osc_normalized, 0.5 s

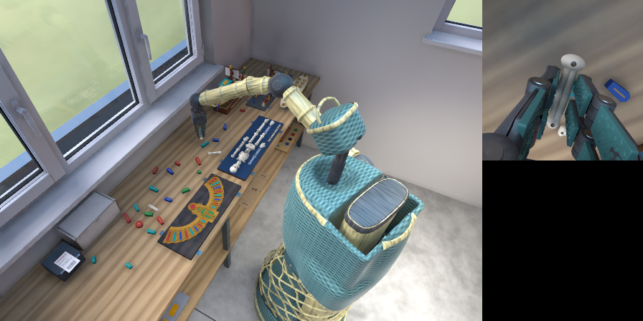R 920 47 80, 1 1 -100, -41 -91 -1, 19. Base. Camera -313 748 1348, 52 -43 -73, -63 -78 1

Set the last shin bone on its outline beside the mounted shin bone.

[-0.164, -0.373, 0.003, -0.001, -0.006, 0.553, 0.77, 0.000, 0.000, 0.000]
